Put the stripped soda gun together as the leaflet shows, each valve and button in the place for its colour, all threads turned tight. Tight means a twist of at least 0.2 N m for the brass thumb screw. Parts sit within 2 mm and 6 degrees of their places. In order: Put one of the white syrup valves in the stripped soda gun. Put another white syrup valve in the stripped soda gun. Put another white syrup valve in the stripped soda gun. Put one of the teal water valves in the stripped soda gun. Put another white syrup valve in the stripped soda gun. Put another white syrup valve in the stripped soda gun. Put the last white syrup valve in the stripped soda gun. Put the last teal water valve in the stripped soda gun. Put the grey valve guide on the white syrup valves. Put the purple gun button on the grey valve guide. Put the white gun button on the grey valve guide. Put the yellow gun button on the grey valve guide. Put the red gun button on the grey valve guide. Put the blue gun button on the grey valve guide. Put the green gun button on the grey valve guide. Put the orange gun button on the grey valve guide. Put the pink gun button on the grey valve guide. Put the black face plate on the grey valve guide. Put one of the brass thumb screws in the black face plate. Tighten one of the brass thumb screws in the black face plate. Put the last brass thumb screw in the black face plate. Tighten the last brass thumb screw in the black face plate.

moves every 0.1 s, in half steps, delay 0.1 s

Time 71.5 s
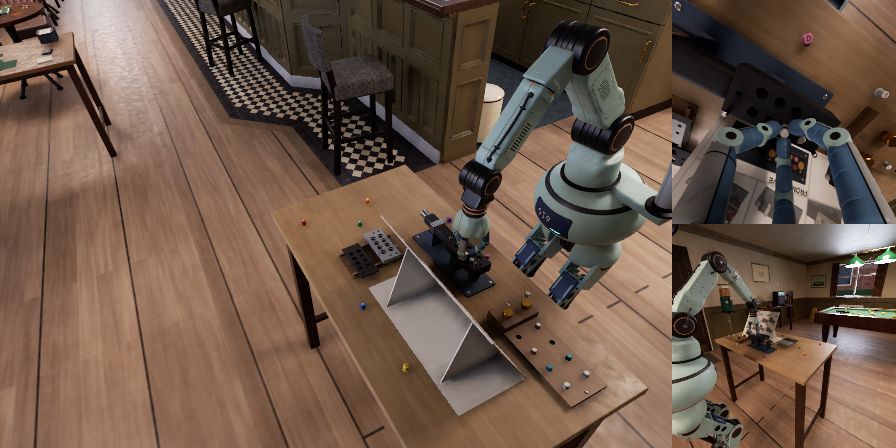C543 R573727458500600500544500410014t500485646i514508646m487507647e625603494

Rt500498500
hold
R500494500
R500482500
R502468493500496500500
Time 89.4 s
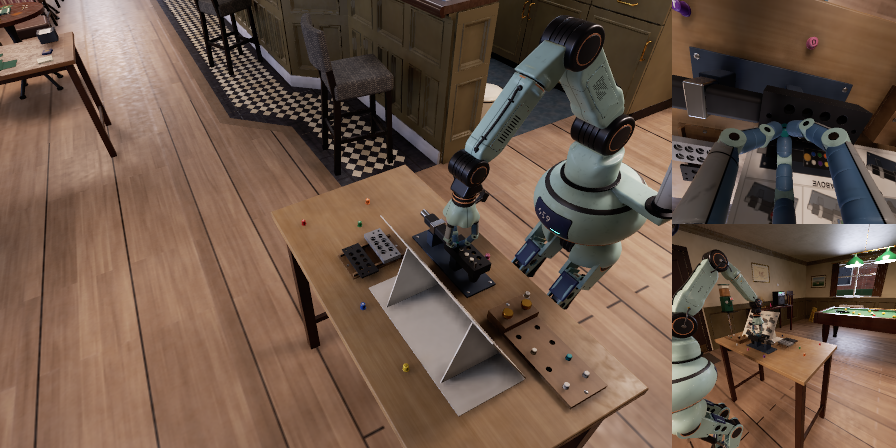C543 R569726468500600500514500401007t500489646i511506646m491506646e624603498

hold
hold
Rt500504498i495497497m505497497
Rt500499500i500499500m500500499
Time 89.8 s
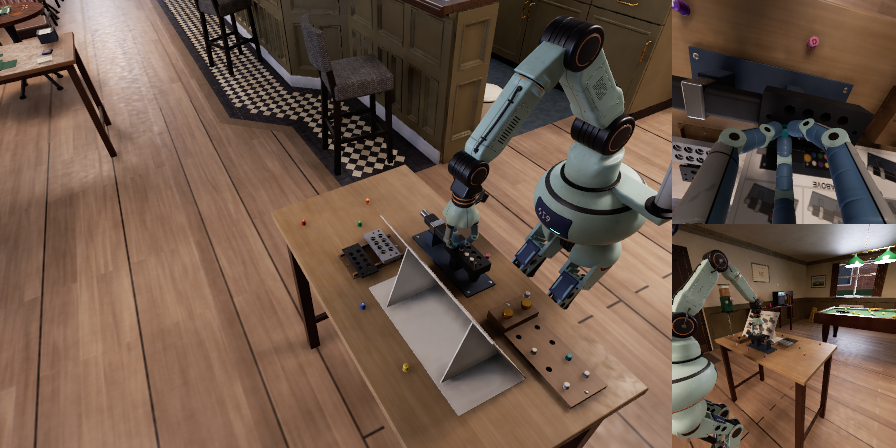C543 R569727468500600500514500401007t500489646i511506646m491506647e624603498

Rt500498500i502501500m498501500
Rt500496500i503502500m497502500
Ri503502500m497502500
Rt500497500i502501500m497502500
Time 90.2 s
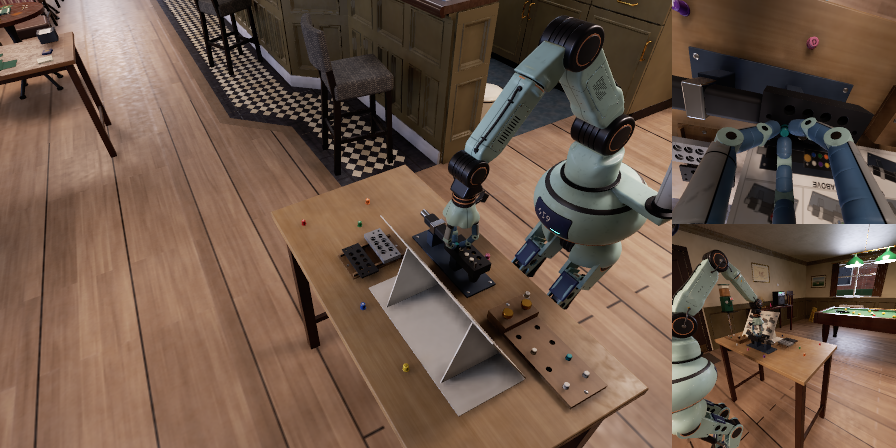C543 R569727468500600500514500401014t500485646i514508646m488508647e624603498

hold
Rm498501500
R500492500t500499500m499500500
R500478500i500501500m499500500
R503466490500496500500
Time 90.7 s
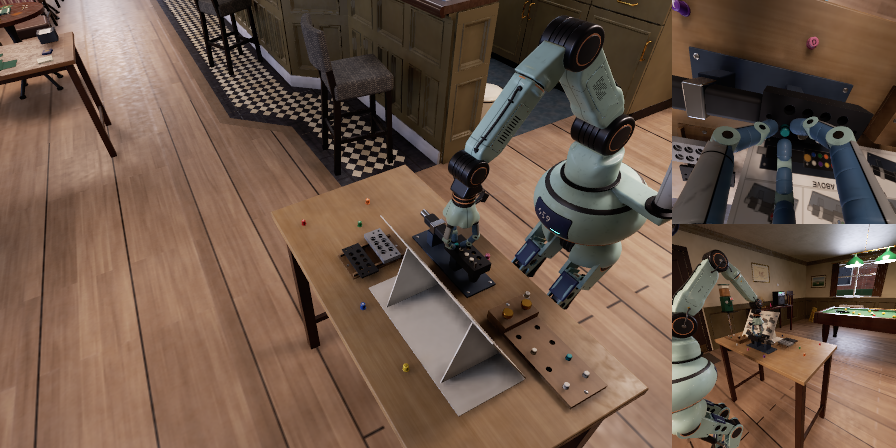C543 R569725468500600500514500401018t500483646i515508646m485509647e625602499

R506460475500490500500
R513464448500484500500
R519482418502478499500
R522498399502474499500
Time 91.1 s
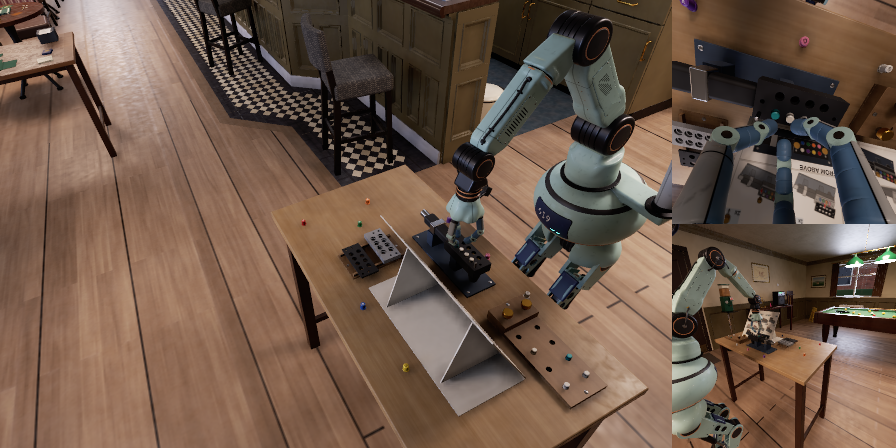C543 R571718460500600500523500403019t500483646i515509646m485509647e628601496

R524502392500472500500
R529504391498472501500
R531508394498472501500
R538514397500472500500
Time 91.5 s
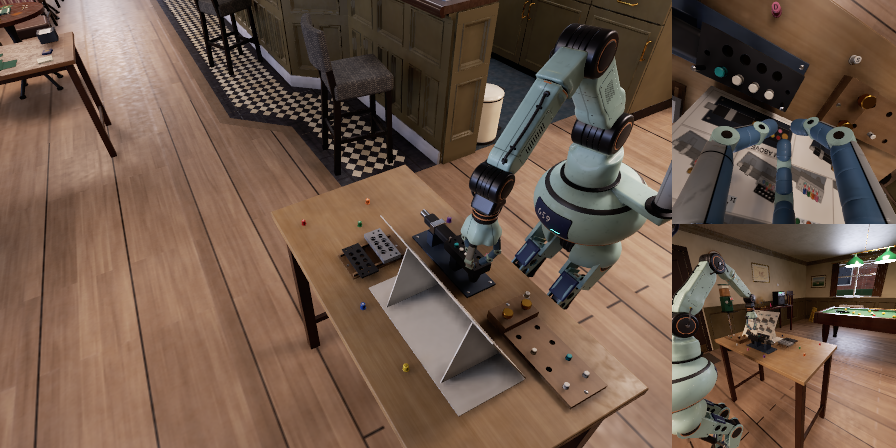C543 R576719437500600500543501410019t500483646i515509646m485509647e628606484

R541520402499472498500
R548528407499472498500
R553536410498472501500
R557540415498472501500
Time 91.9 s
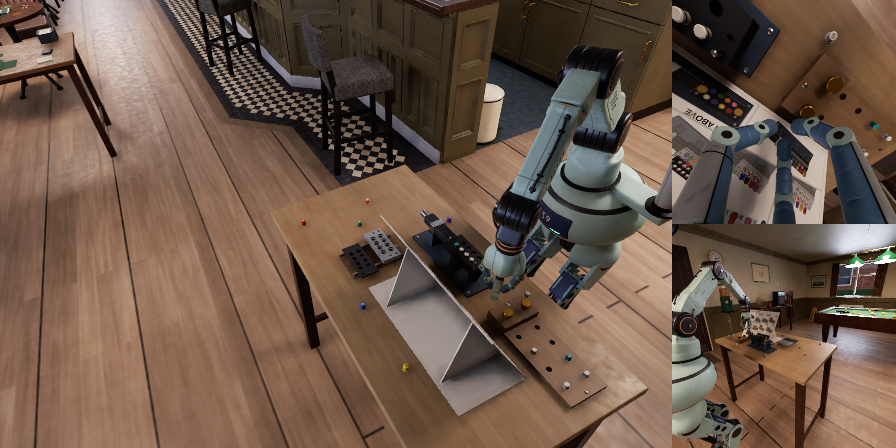C543 R586724416500600501561501421019t500483646i515509646m485509647e630613472

R555540424497474500500
R551538434499476498500
R547534442500480500500
R535530454498484501500
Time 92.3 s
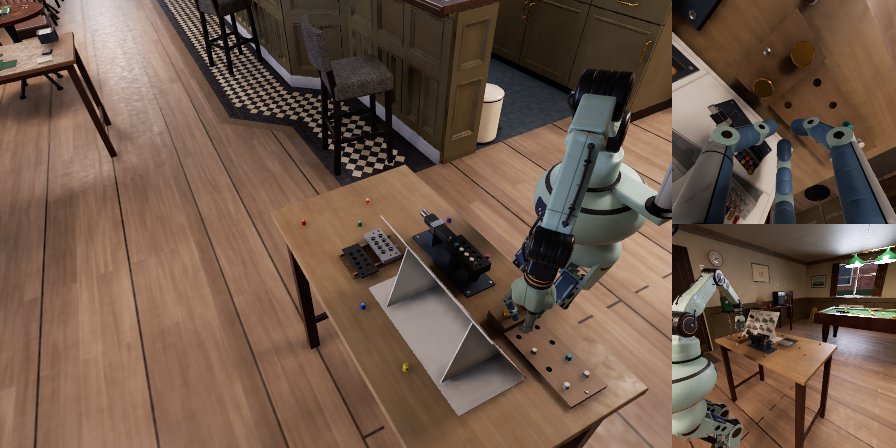C543 R598732400500600501575501434019t500483646i515509646m485509647e633621462

R526528465497488500500
R517526480499492498500
R508520491
R502514499
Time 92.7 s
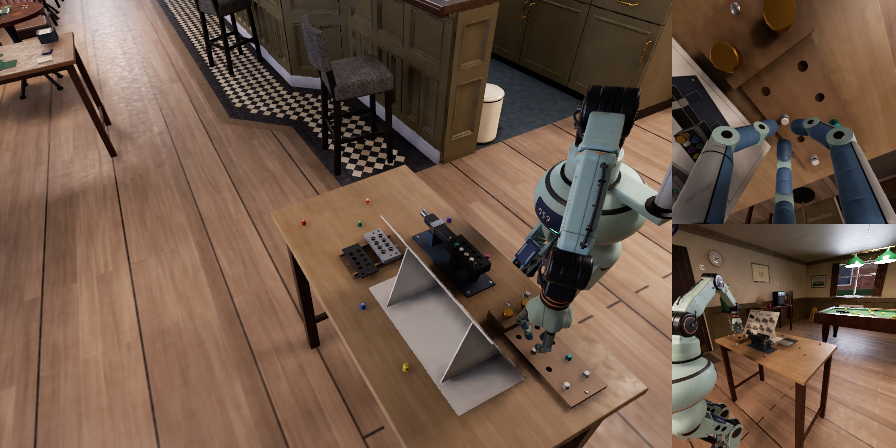C543 R603738394500600501580500440019t500483646i515509646m485509647e634625458

hold
R500500500
hold
R500500500500498500500
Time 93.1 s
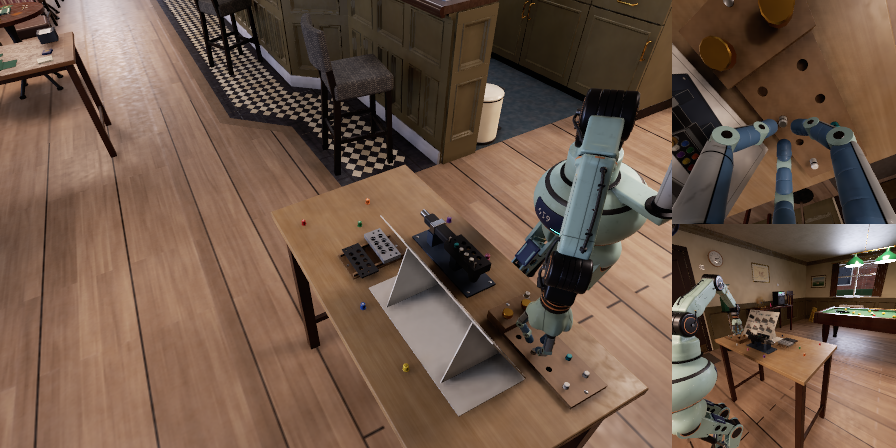C543 R603739394500600500580500440019t500483646i515509646m485509647e634625458

hold
hold
R498508497
R498518494
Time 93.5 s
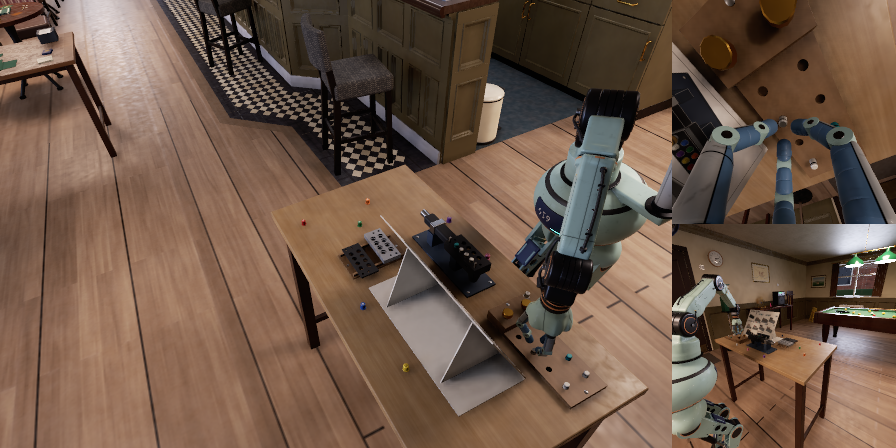C543 R603740394500600500580500441019t500483646i515509646m485509647e634626457

R499526496
R500526500
R500520500
R500512500
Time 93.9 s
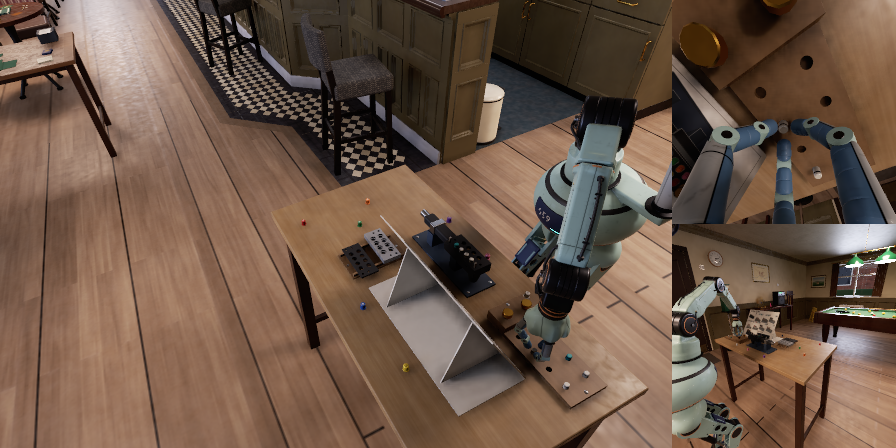C543 R603745393500600500580500441019t500483646i515509646m485509647e633629456

R500506500
hold
hold
Rt500504500i496498500m504497500
hold
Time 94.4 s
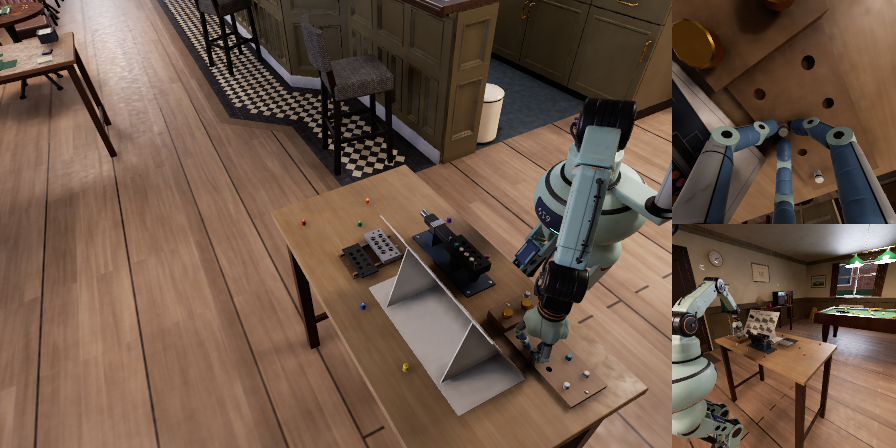C543 R603746393500600500580500441017t500484646i514509646m486508647e633629455

Rt500504500i496498500m504497500
Rt500504500i496497500m505498500
Rt500504500i496497500m505498500
Rt500501500i498499499m502499499
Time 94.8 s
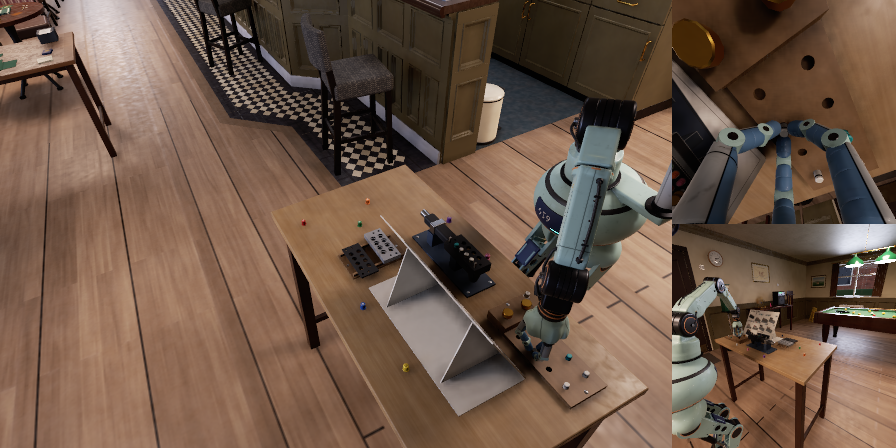C543 R603745393500600500580500441009t500488647i511507647m490506648e633629455

Rt500504497i494497496m506497496
Rt500507495i490494493m510494493
R500498500t500508495i489494493m511494493
R500486500t500508496i490494494m510494494
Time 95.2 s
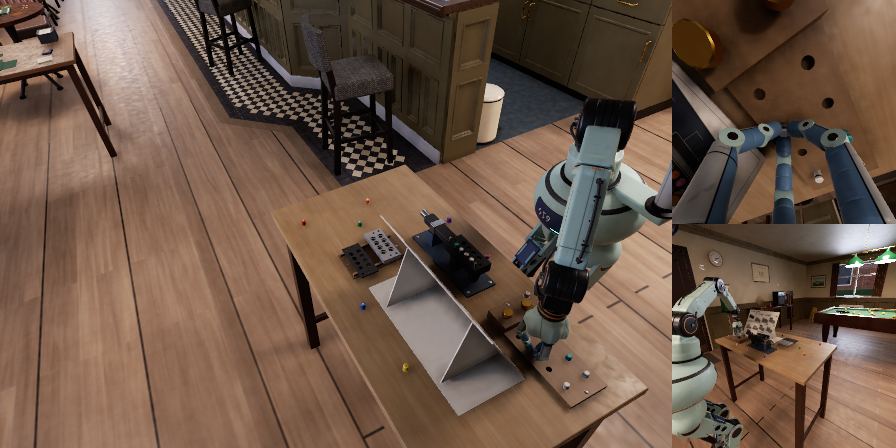C543 R603745393500600500580500441007t500488646i510506646m491505646e633629455

R500472503
R497456512498502501500
R492444526
R481446554
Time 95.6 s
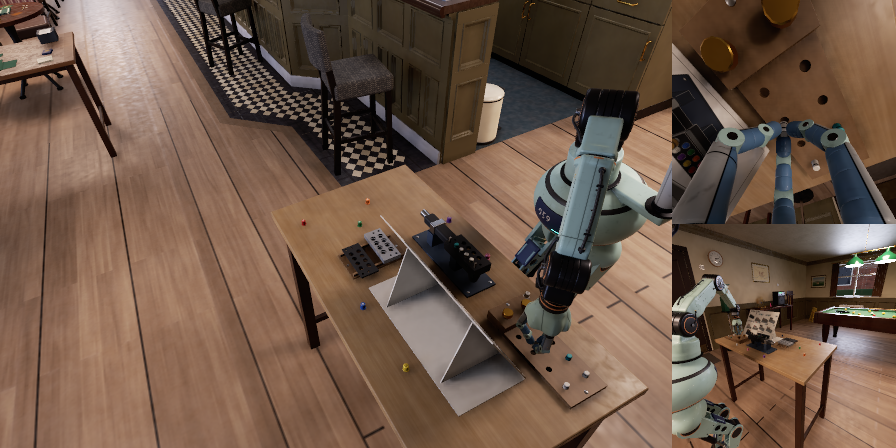C543 R602737396499600499580500440007t500488646i510506646m491505646e634623460

R472456583
R469462596502502499500
R469462598
R467462600
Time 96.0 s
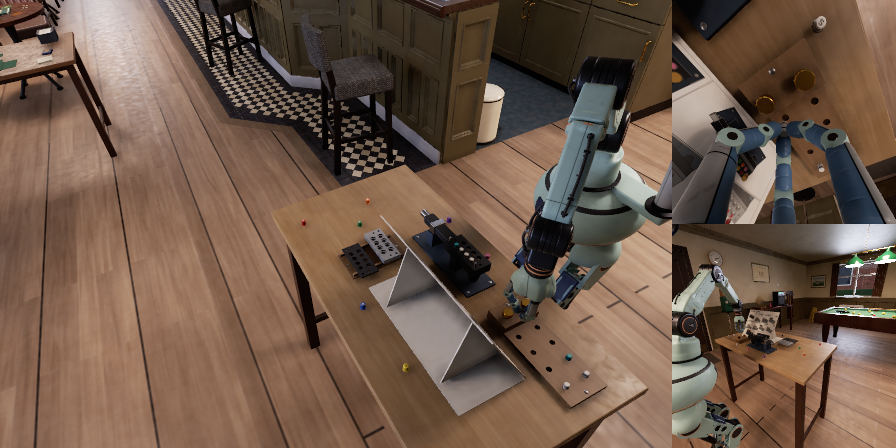C543 R596727415500600499579500439007t500488646i510506646m491505646e633610473

R469462598502502499500
R469462598
R467462600503502500500
R467464597
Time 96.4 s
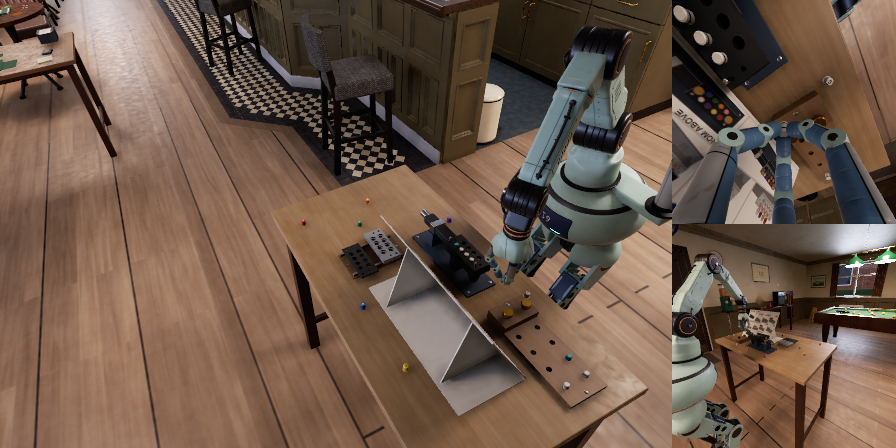C543 R588719436500600499579500438007t500488646i510506646m491505646e634601487

R471470589503502500500
R475488576
R480508563
R486526538
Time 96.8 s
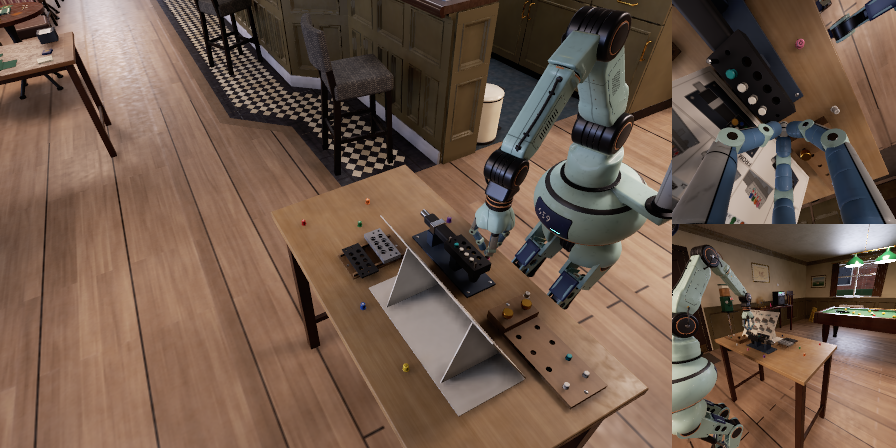C543 R583716453500600500578500437007t500488646i510506646m491505646e635597496

R492536519500502500500
R498532507
R498520501
hold
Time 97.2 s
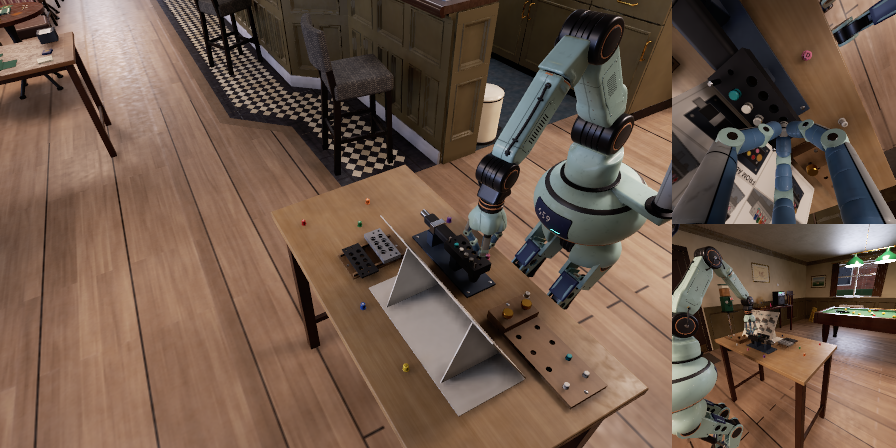C543 R582722456500600500577500437007t500488646i510506646m491505646e632599495

hold
R500500500
hold
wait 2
R500506500
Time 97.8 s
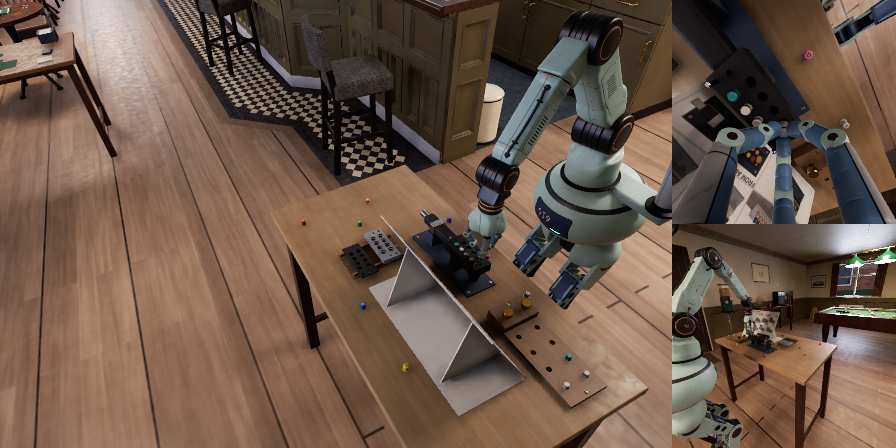C543 R582723456500600500577500437007t500488646i510506646m491505646e631599495

R500512500
R500514500
R500514500
R500512500
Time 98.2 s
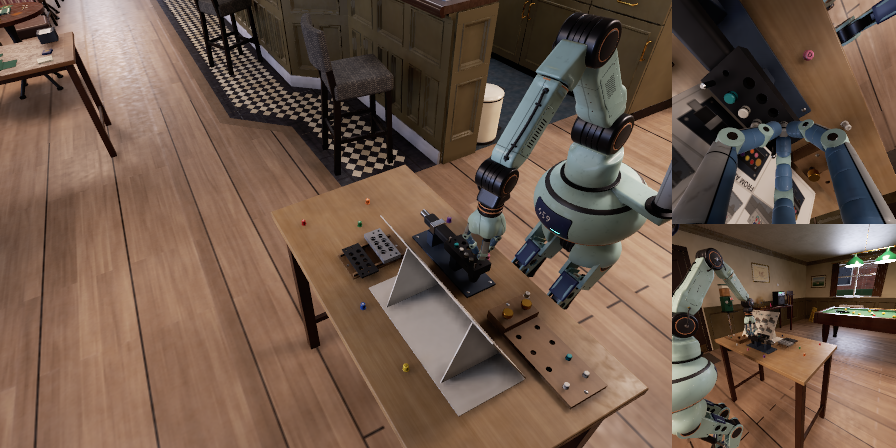C543 R582725456500600500577500437007t500488646i510506646m491505646e630600494

R500510500
hold
R500502500
hold
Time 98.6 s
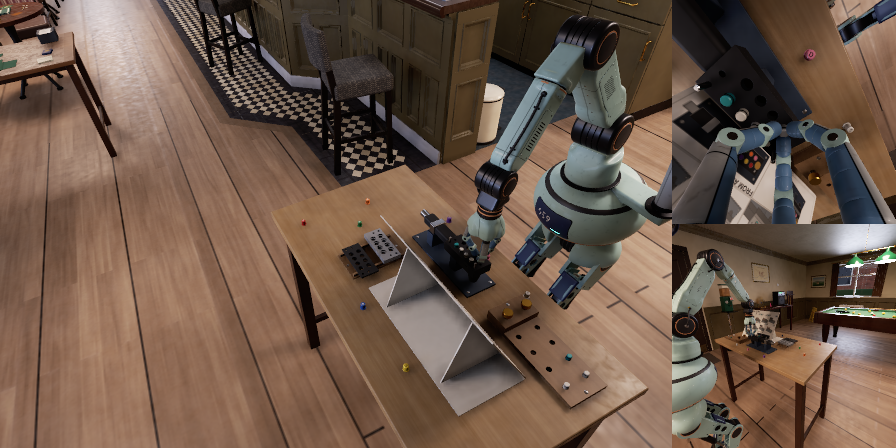C543 R582727456500600500577500437007t500488646i510506646m491505646e630601493

Ri491493495
Rt500506497i493495496m507495496
Rt500502499i497498499m502498499
Rt500499500i501501500m499501500
Rt500497500i503502500m497502500
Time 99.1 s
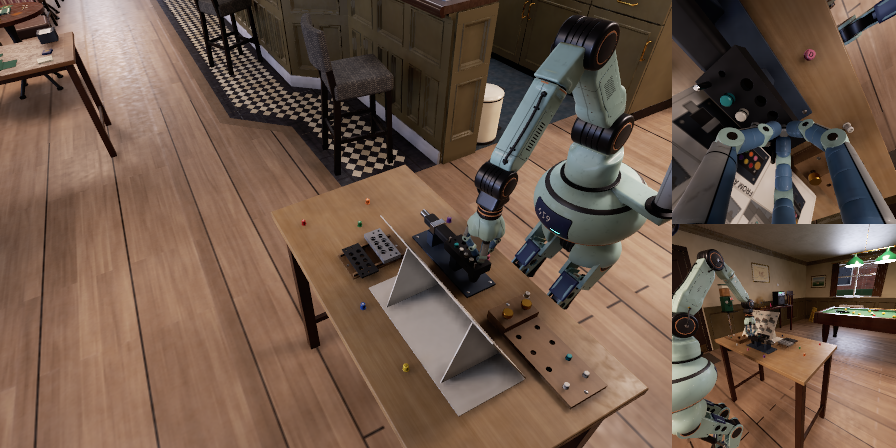C543 R582727456500600500577500437008t500487646i511506646m490505646e630601493

Rt500497500
hold
Ri502501500m497502500
Rt500499500
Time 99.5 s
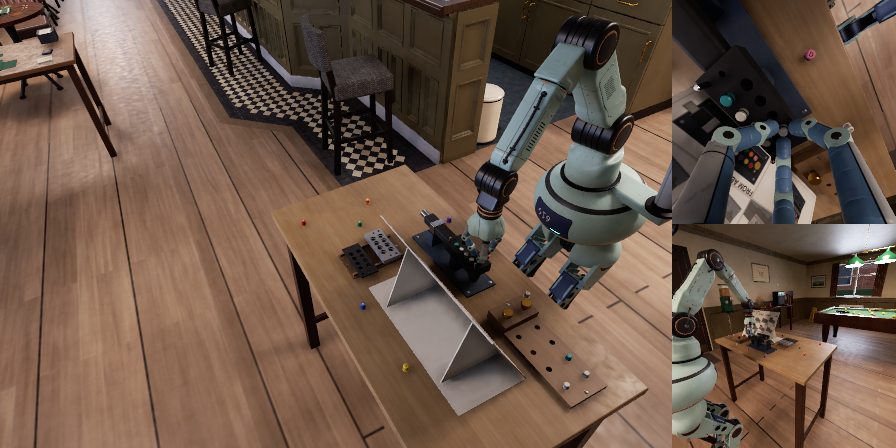C543 R582727456500600500577500437014t500484646i513508646m487507646e630601493

R500498500
R500486500
R499472498
R503456490500502500500m500501500
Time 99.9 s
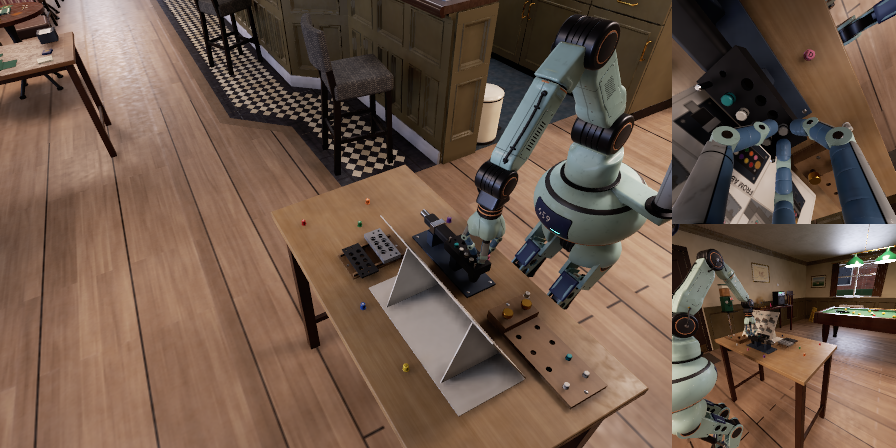C543 R582725456500600500577500437017t500483646i515508646m485508646e631599494

R510452477500504500500
R522472449500506500500
R530498420500510500500
R534516405500512500500
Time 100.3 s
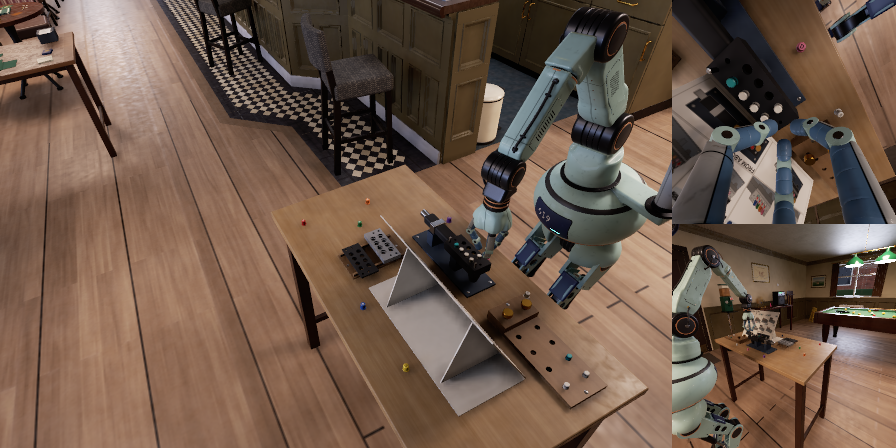C543 R585717448500600500575500434018t500483646i515508646m485509646e634599492

R536524401500510500500
R537524402499510498500
R537524402499512498500
R535524404498512501500
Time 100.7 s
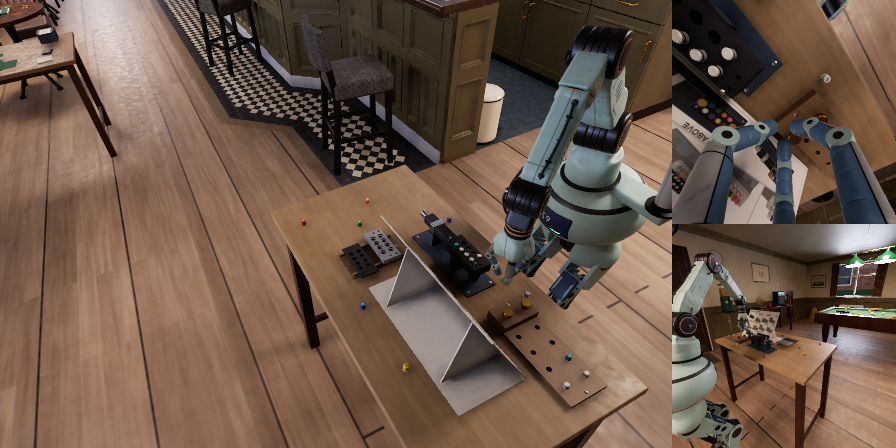C543 R593722427500600501569501428018t500483646i515508646m485509646e634605479

R536526401498512501500
R537524402497510500500
R537524402497510500500
R537524402497512500500
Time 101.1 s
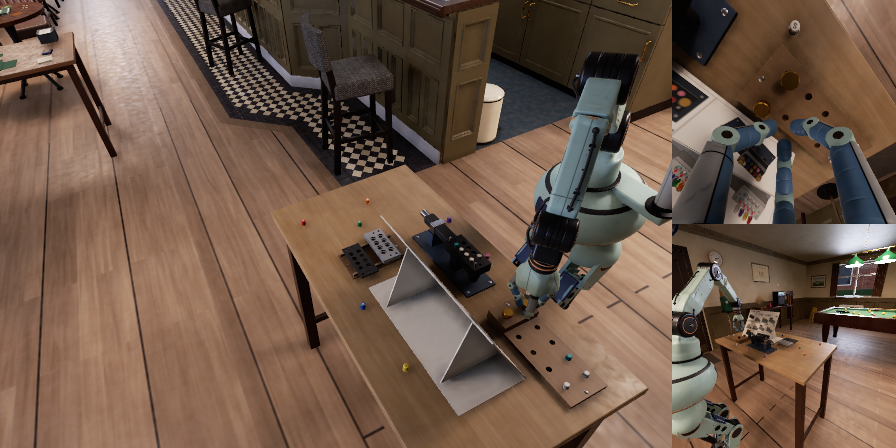C543 R601727405500600501563501422018t500483646i515508646m485509646e635615466

R537524402499512498500
R535522409500510500500
R531522414498510501500
R527518425497508500500
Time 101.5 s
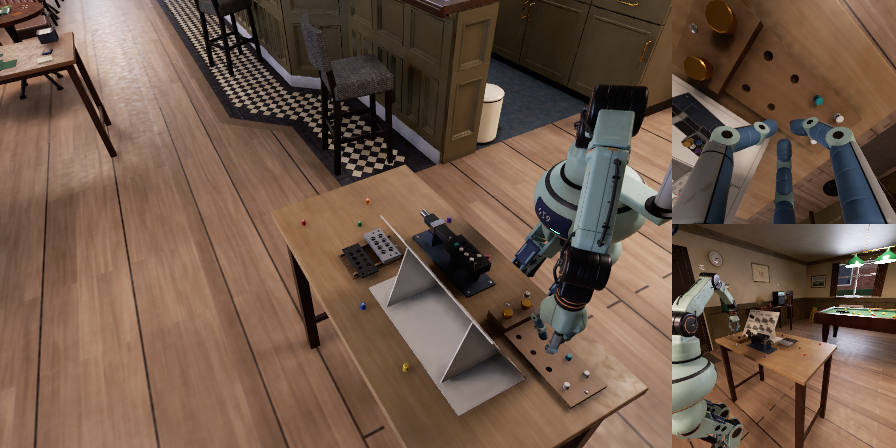C543 R609733385500600501556501417018t500483646i515508646m485509646e638628453

R523516438497506500500
R518518454498506501500
R512520466
R507518482
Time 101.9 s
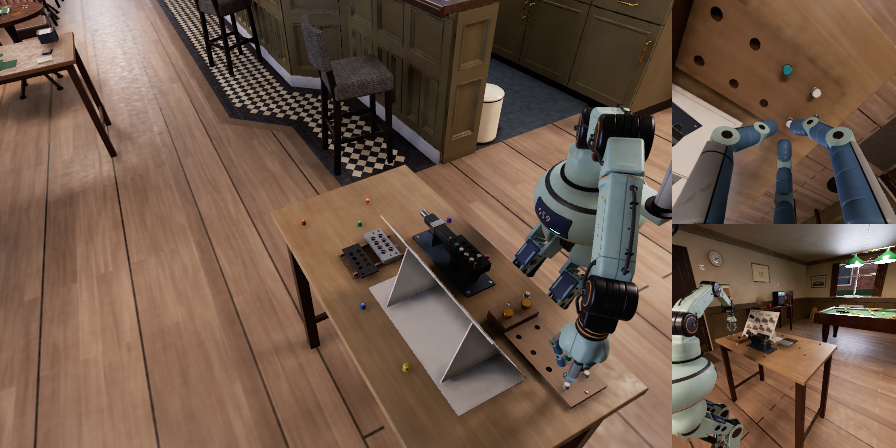C543 R613737373499600501552501415018t500483646i515508646m485509646e640638446

R502514493499502498500
hold
hold
R500500500
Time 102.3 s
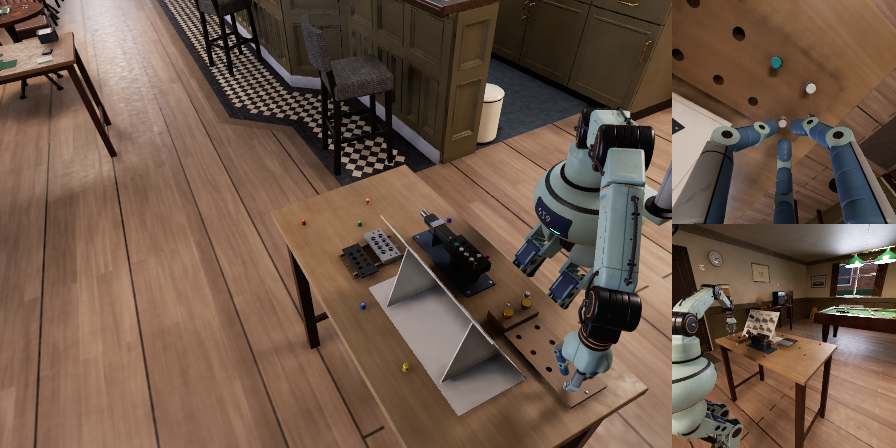C543 R614739371500600501551500414018t500483646i515508646m485509646e640639446

hold
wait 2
R497510500
R496520498
R496524498
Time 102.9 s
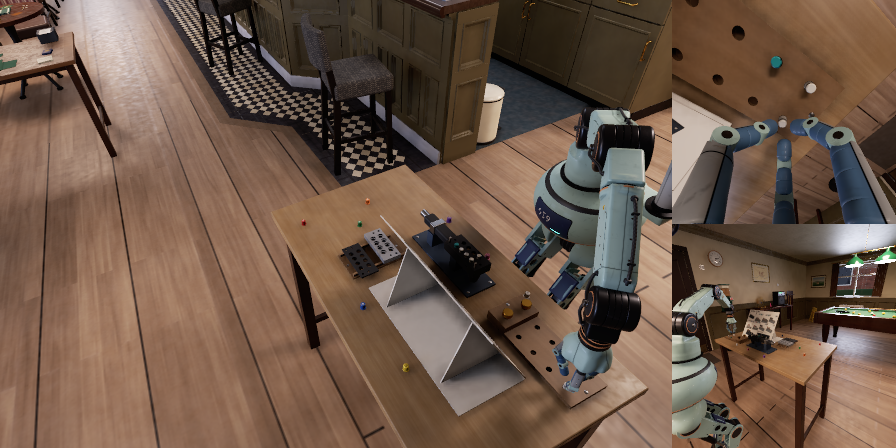C543 R614741371500600500551500414018t500483646i515508646m485509646e640641445

R499524498498500501500
R500520500
R500512500
R500506500
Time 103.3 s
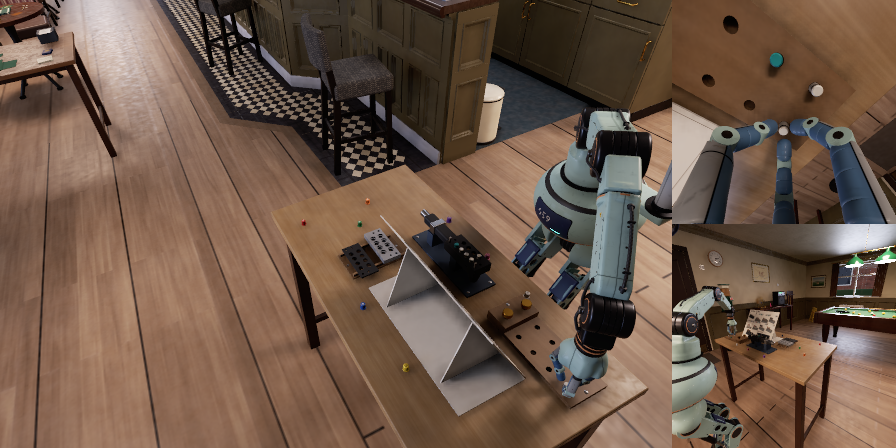C543 R613745371500600500551500414018t500483646i515508646m485509646e640643444

hold
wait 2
Rt500504500i496498500m504498500
hold
Rt500504500m504498500
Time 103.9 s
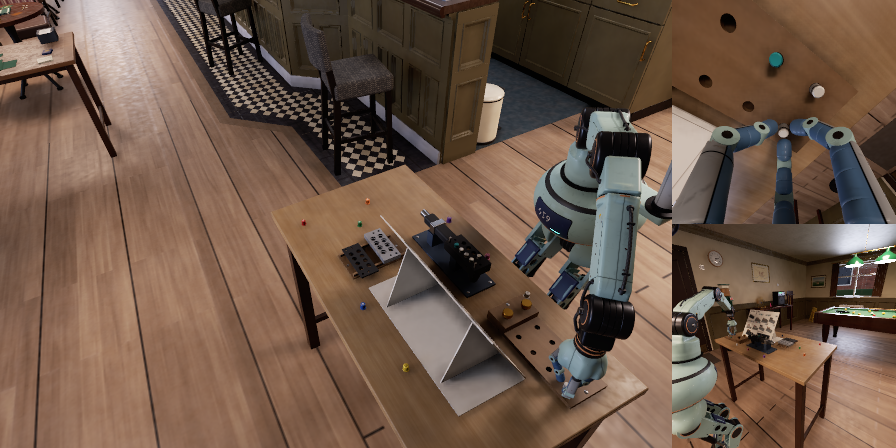C543 R613746371500600500551500414014t500485646i513507646m487508646e640643444

Rt500504500i496498500m504497500
Rt500504500i496498500m504497500
Rt500501499i497498498m503498498
Rt500504497i493496495m507496495
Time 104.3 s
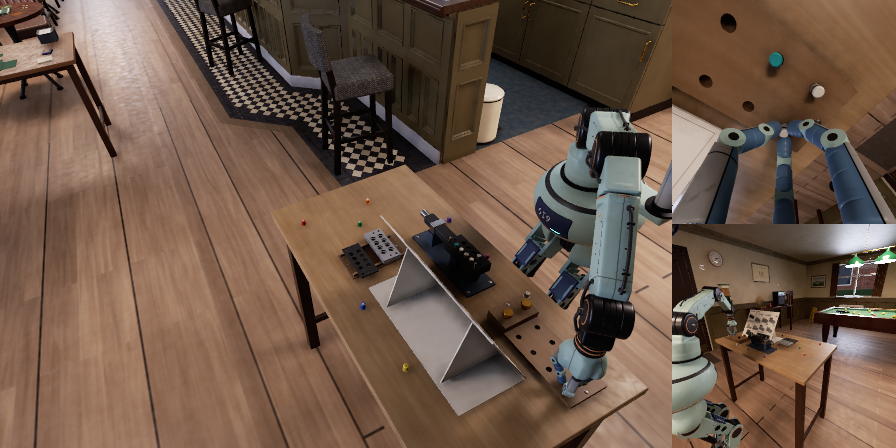C543 R613745371500600500551500414009t500488647i511506647m489507648e640643444

Rt500508495i489494493m511494493
R500494500i490495494m510494494
R500480500
R498464504
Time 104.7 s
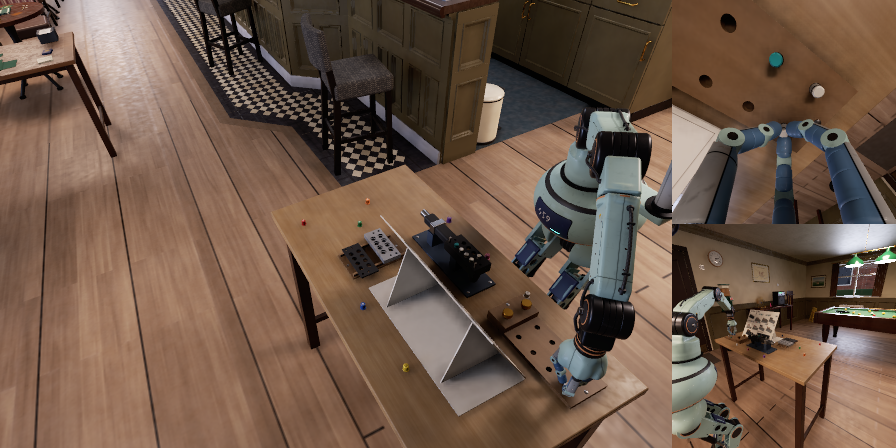C543 R613745371500600500551500414007t500488646i510506646m490506646e640642445

R495452514
R486450538
R475460566
R467470587
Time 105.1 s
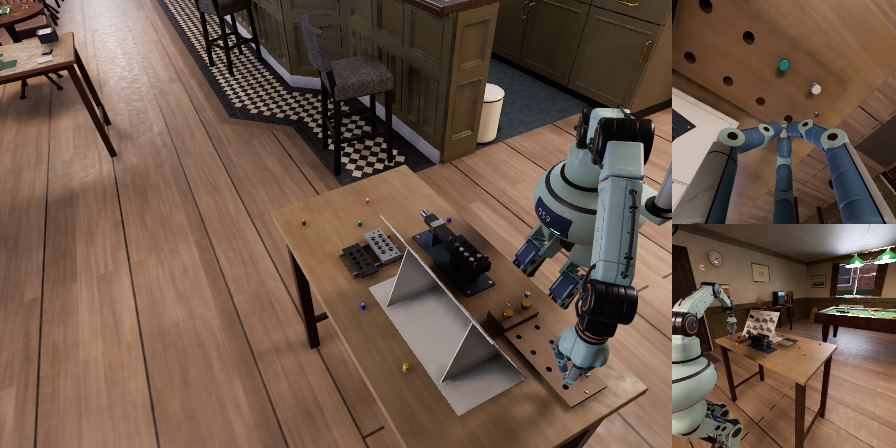C543 R611735376499600499551500414007t500488646i510506646m490506646e639631451

R465474594
R465476596502502499500
R465476596
R463474598
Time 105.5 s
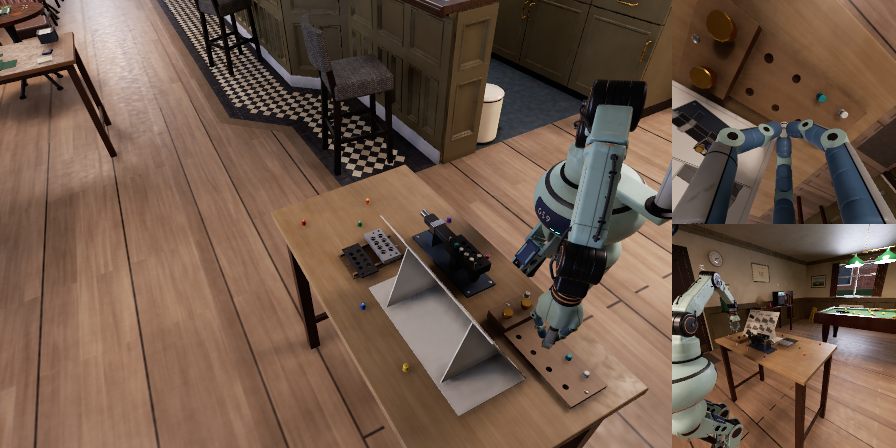C543 R604729397500600499550499414007t500488646i510506646m490506646e635616464

R463474595
R463474598503502500500i491494495
R465474596
R466474595
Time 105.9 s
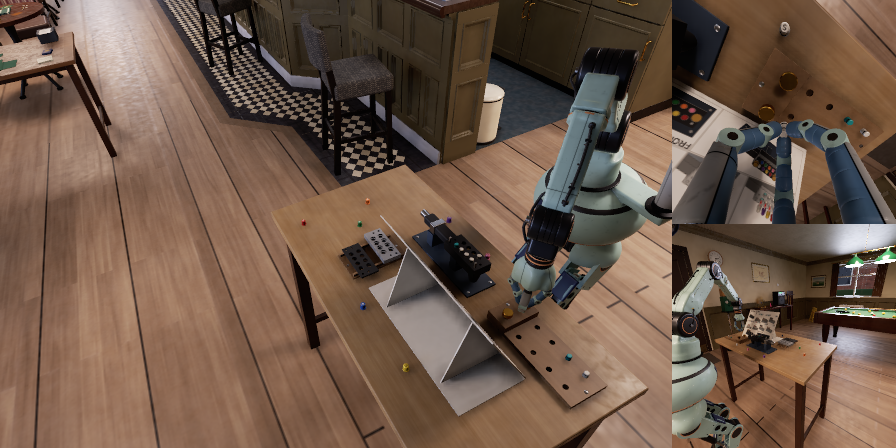C543 R596724418500600499550499413007t500488646i510506646m490506646e634606477

R465474596
R463474595503502500500
R462474596
R467476592
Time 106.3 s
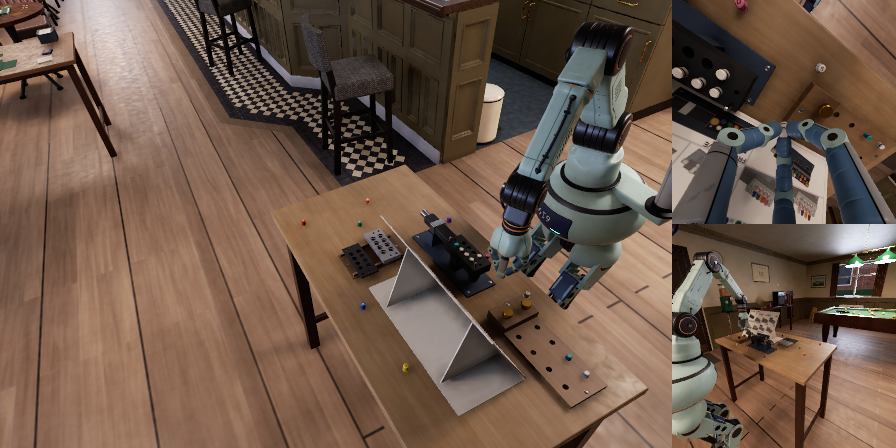C543 R588718438500600499549500413007t500488646i510506646m490506646e635599490

R469480588
R472492576500502500500
R475512564
R483528540
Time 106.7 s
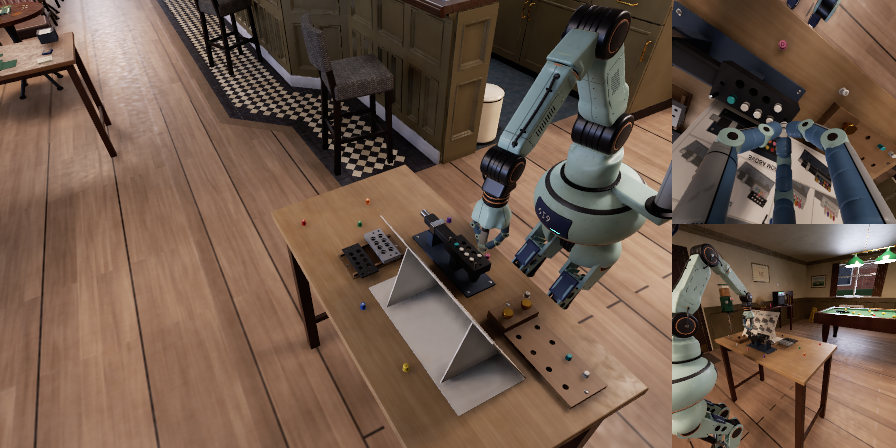C543 R581715456500600499548499412007t500488646i510506646m490506646e634596498

R491536522
R496532508
R498524501
R500514500
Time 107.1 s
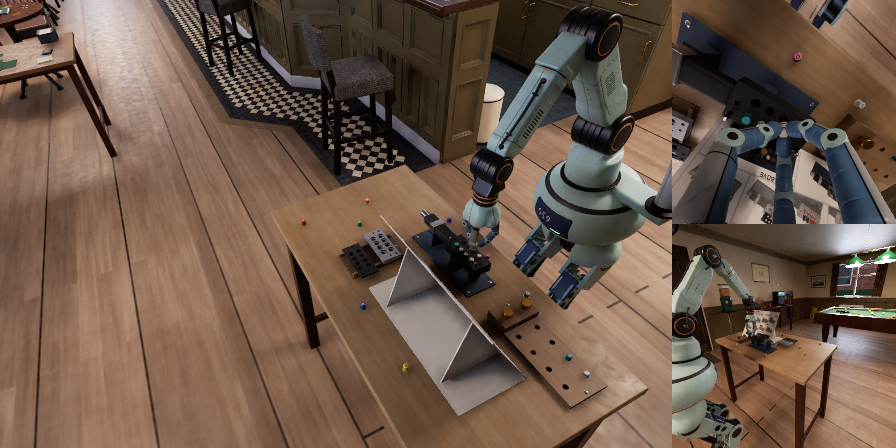C543 R579722461500600499548500412007t500488646i510506646m490506646e631598497

hold
hold
hold
hold
hold
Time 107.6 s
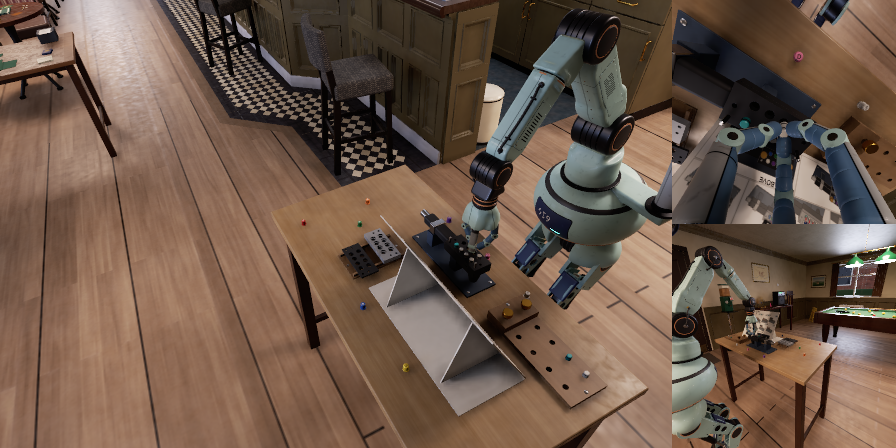C543 R579723461500600500548500412007t500488646i510506646m490506646e631599497

R499506498
R499510498
R498512501
R498512501
R500512500
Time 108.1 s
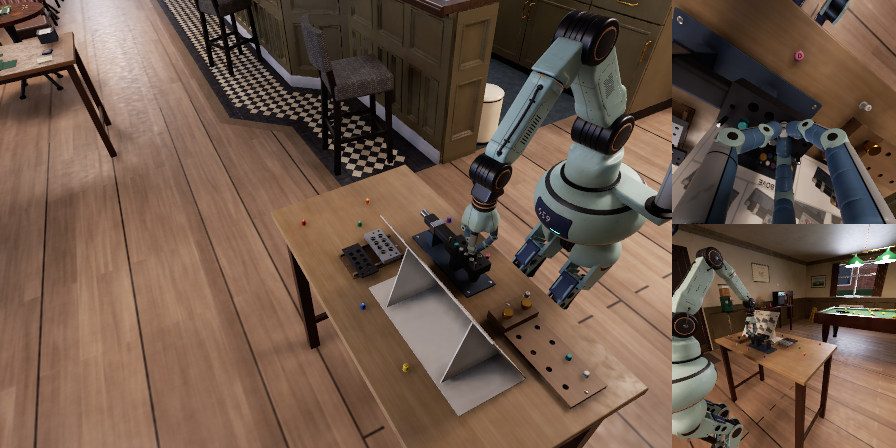C543 R579725461500600500548500412007t500488646i510506646m490506646e629600496

R500510500
hold
hold
hold
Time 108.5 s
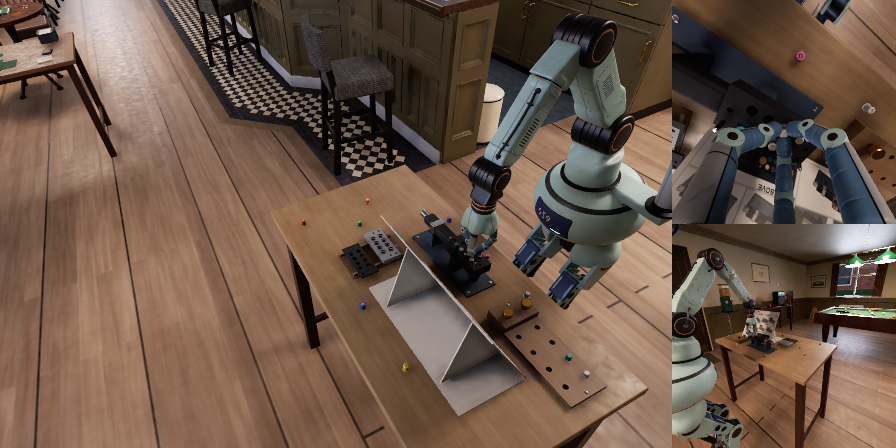C543 R579727461500600500548500412007t500488646i510506646m490506646e629600495

Rt500504498i496497497m505498497
Rt500500499i499500500m501500500
Rt500498500i502501500m498501500
Rt500497500i503502500m497501500
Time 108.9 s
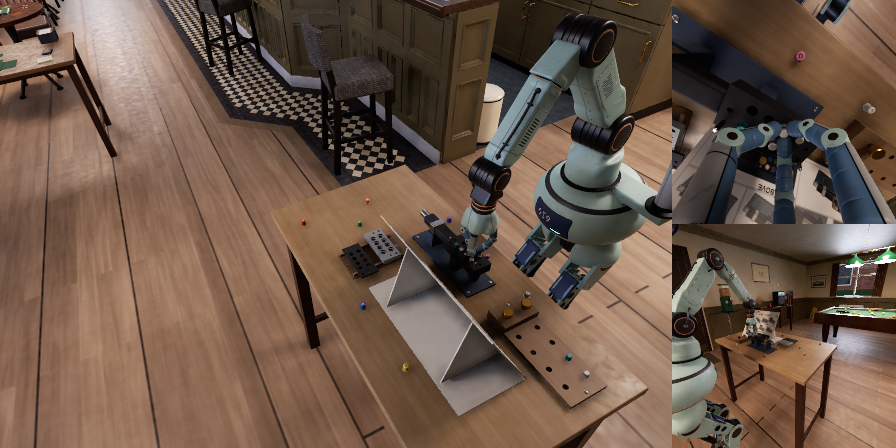C543 R579727461500600500548500412009t500487646i511506646m490506646e629600495

hold
Rm498501500
R500494500t500499500i501501500m498501500
R500480500t500498501
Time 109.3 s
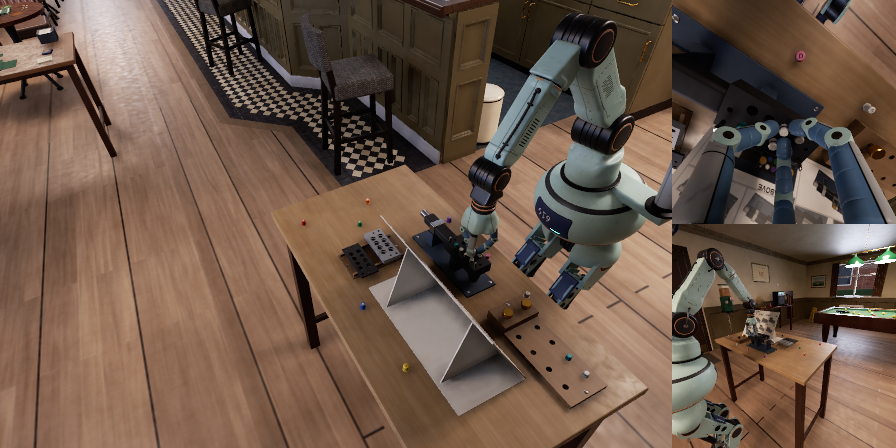C543 R579727461500600500548500412015t500485646i514508646m487508646e629600496

R505462494i501501501
R511448484500498500500m499501501
R523458460502494499500
R538488431502492499500
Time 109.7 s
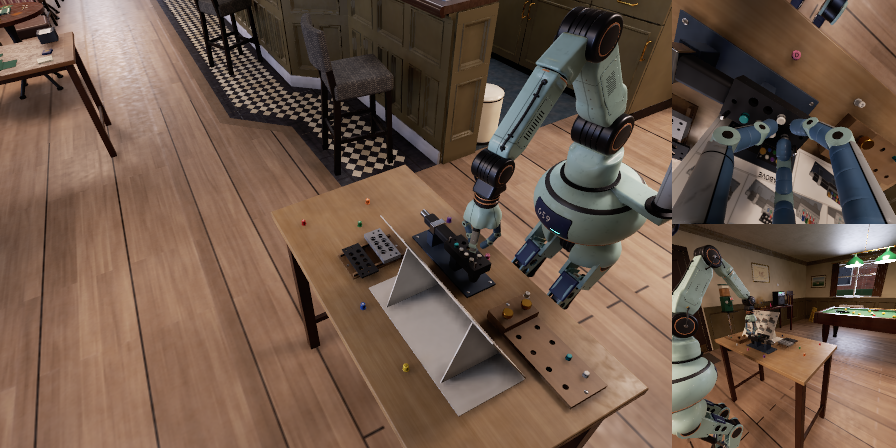C543 R581718458499600499549500413018t500483647i515509647m485508647e634597497

R549512411500492500500
R554522405500490500500
R554524405500490500500
R554524405499490498500
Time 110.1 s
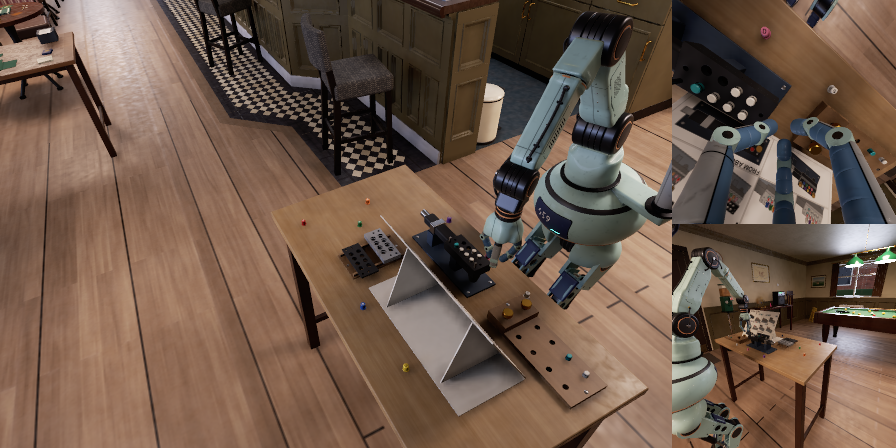C543 R591720440499600501555501416018t500483647i515509647m485509647e635600487

R554524405497490500500
R553524408497492500500
R555524406499492498500
R554524405499490498500
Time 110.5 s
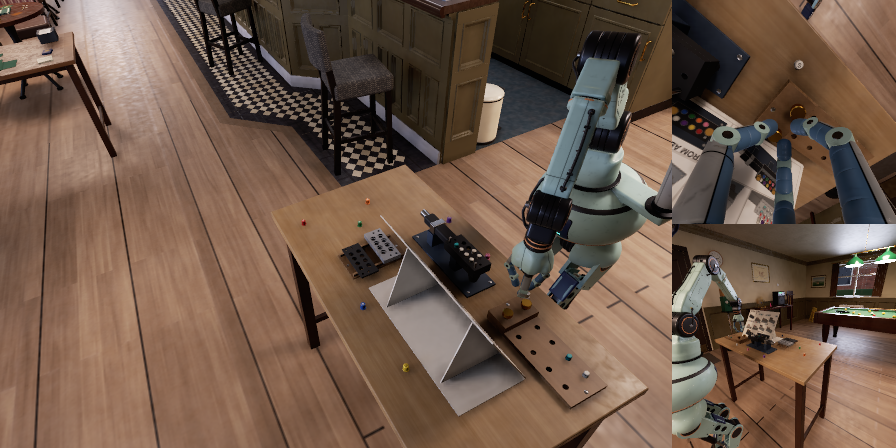C543 R603726419500600501560501420018t500483647i515509647m485509647e637607474

R553524403497490500500
R554524405497490500500
R552522409500490500500
R551522412500492500500
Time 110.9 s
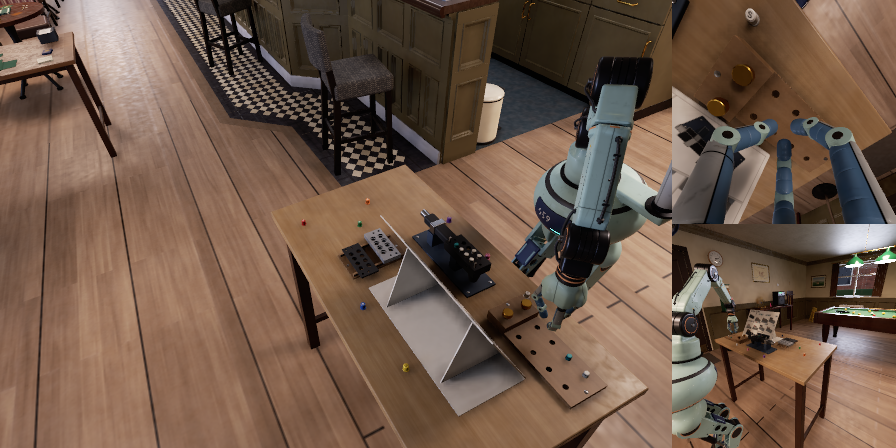C543 R615731399500600501566501425018t500483647i515509647m485509647e641616461

R546520421497492500500
R540518430497492500500
R531516444
R523518458499496498500
